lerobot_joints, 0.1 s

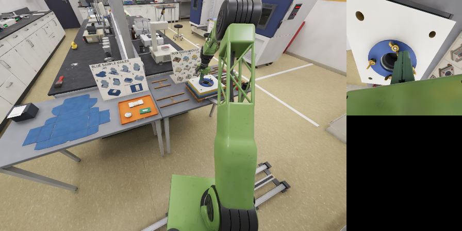R joints -2 46 83 1 51 -143, 977 35 117, 0 1 -100, 57 82 1, 0. Torso joints 585. Base. Head 5 49. Camera 19 202 704, 66 6 -75, 9 -100 0
{"j1.pos": -2.0, "j2.pos": 46.0, "j3.pos": 82.8, "j4.pos": 0.7, "j5.pos": 51.1, "j6.pos": -143.4, "grip.pos": 0, "t1.pos": 585.4, "forward.pos": 0.0, "left.pos": 0.0, "turn_left.pos": 0.0, "pan.pos": 5.2, "tilt.pos": 48.7}

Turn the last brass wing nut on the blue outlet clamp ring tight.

{"j1.pos": -2.0, "j2.pos": 45.5, "j3.pos": 82.2, "j4.pos": -0.2, "j5.pos": 52.4, "j6.pos": -142.9, "grip.pos": 0, "t1.pos": 585.8, "forward.pos": 0.0, "left.pos": -0.1, "turn_left.pos": 0.0, "pan.pos": 5.2, "tilt.pos": 48.7}
